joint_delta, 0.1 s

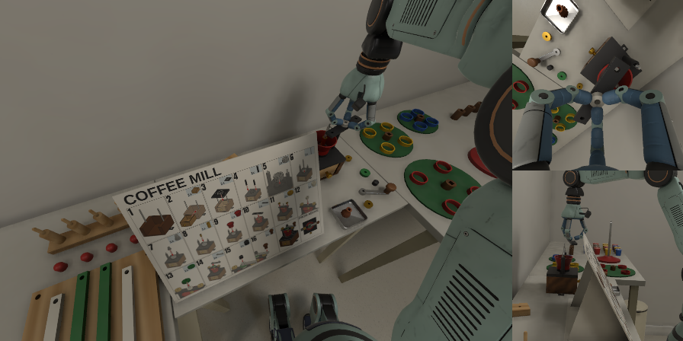R joints 5 12 79 1 79 -41, 484 -41 209, 0 0 -100, 81 59 0, 16, tips 0 -17 132, 14 8 132, -13 7 132. Torso joints 195. Camera 52 209 557, 61 0 -79, -1 -100 0

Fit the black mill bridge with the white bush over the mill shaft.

R475514455496531606485t500503498i494497497m505498496
